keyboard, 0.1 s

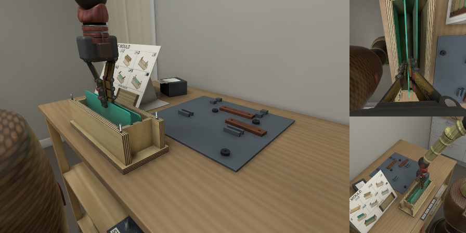R -204 190 555, 0 100 0, 73 0 68, 2. Base. Camera 325, -1 40 92, 100 1 0

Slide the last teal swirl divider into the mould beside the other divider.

> a1 f5 x2
